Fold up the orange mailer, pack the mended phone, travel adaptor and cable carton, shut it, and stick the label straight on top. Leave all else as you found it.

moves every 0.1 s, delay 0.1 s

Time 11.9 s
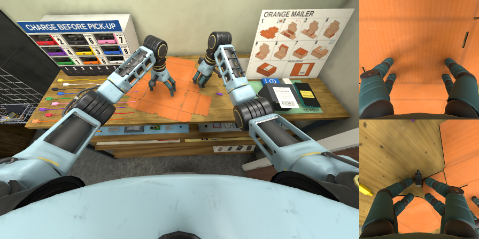C562 R527619374481598505435491425023t519480631i519519631m481519631r481481631e556581299 L476620362500600500405500530100t519558631i519442631m481442631r481558631e434575299

hold
Rt500506499i500496500m500496500r500504500
Rt500504500i500495500m500495500r500505500 Lr500499500
Rt500503499i500495499m500495499r500505499
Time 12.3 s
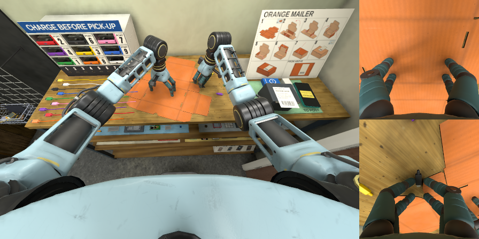C562 R526619374482598505435491425014t518486631i519516631m481516631r481484631e556581299 L476620362500600500405500530100t519558631i519442631m481442631r481558631e434575299

R500501499t500506498i500490497m500491497r500509497
Rt500509496i500485494m500487494r500513494
Rt500505498i500492497m500494497r500506497
Rt500504499
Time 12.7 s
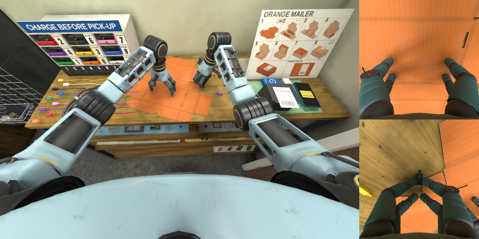C562 R526619374481598504435491425006t518490630i519512630m481507629r481493629e556581299 L476620362500600500405500530100t519558631i519442631m481442631r481558631e434575299

Rm500499500r500501500
Li500500499m500500499
Lt500500499
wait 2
R501501499
R504501501
R508501503 Lt500500501i500500501m500500501
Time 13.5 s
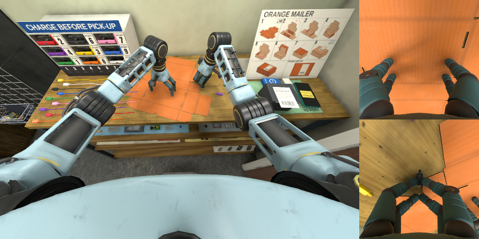C562 R527619374481598504435491425006t518490630i519512630m481507629r481493629e556581299 L477620362500600500405500530100t519558630i519442630m481442630r481558631e434575299

R513501506
R516500508
R517500509
R516500508
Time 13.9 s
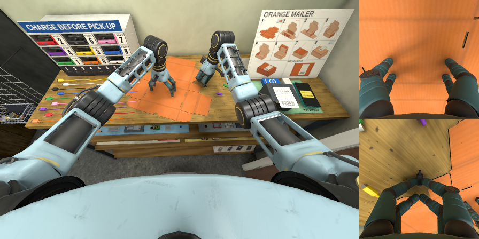C562 R531619376481598504435491425006t518490630i519513630m481507629r481493629e557579300 L477620362500600500405500530100t519558631i519442631m481442631r481558631e434575299

R513500506 Li500501500m500501500
R509501503
hold
hold
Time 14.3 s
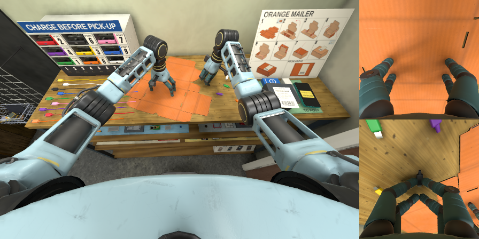C562 R535619379481598504435491425006t518490630i519513630m481507629r481493629e559576301 L476620362500600500405500530100t519558631i519442631m481442631r481558631e434575299

hold
hold
R501501501
R501501502t500503499i500495499 L499502499
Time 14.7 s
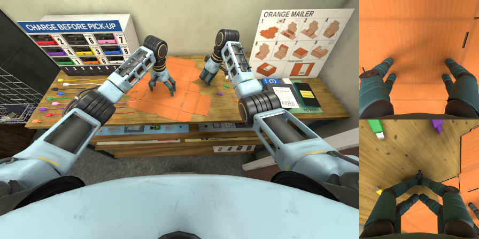C562 R535619379481598504435491425006t518490630i519513630m481507629r481493629e559576301 L476620362500600500405500530100t519558631i519442631m481442631r481558631e434575299

Rt500501500i500498500m500499500r500501500
Rt500499500i500501500m500501500r500499500
R500501499t500497500i500503500m500503500r500497500
Rt500495500i500505500m500506500r500494500
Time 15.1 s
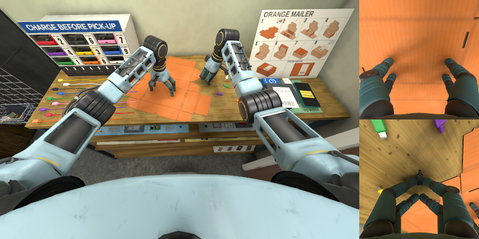C562 R535619380481598504435491425008t518489630i519514631m481508629r481492629e559575302 L476620362500600500405500530100t519558631i519442631m481442631r481558631e434575299

Rt500487500i500511500m500512501r500488501 Lm500500501r500499501
R500500499t500485501i500511500m500512502r500488502 Li500500501
Rt500485501i500505500m500509502r500491502
Rt500489501m500505501r500495501
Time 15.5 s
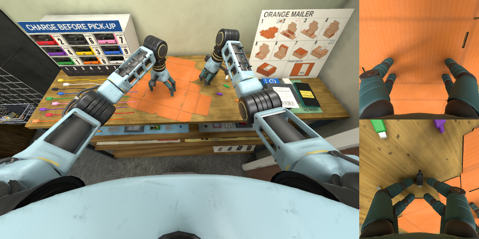C562 R535619380481598504435491425028t518479630i519524631m481519630r481481630e559575302 L476620362500600500405500530100t519558631i519442631m481442632r481558631e434575299

Rt500492501
Ri500499500m500502500r500498500 L500502499r500499500
L503502498500499500500t500497501i500503501m500503501r500496501
R500500499t500497502 L507502496t500493502i500509502m500509502r500491502
R500494499 L511502493t500493501i500510502m500510502r500490502
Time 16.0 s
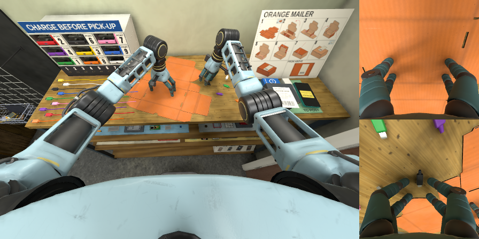C562 R535619380481598504435491425034t518474630i519524631m481522631r481478631e559575302 L477620362500600500405500530100t519558631i519442632m481442632r481558631e434575299

R500487499501501501500t500499502 L515503491500498501500
R500484499502505505500t500501501 L516504488500497501500i500504500m500504500
R501484499503511509500t500505499 L516505485500496501500t500501500i500498499m500499499r500499500
R502486500504516513500 L513505483500495501500t500507499i500485498m500490498r500508498
